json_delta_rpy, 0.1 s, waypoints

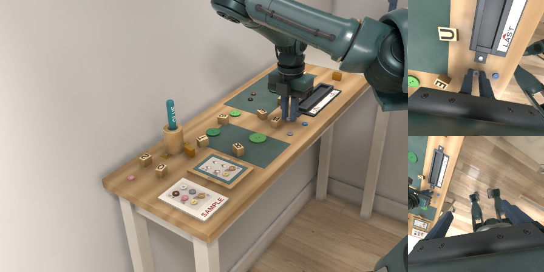R 347 63 1177, 0 0 -100, 0 -100 0, 110. L 379 344 895, 0 -1 -100, -65 -76 1, 15. Base. Camera -677 561 1508, 85 1 -53, -2 -100 -6

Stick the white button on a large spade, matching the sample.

{"right": {"position": {"x": -0.1, "y": 0.0, "z": 0.1}}, "left": {"position": {"x": -0.7, "y": 1.6, "z": 20.7}, "rotation": {"roll": -0.1, "pitch": 0.0, "yaw": 0.7}, "grip": 0.09}, "base": {"forward": -0.2, "left": 0.5, "turn_left": 0.0}}
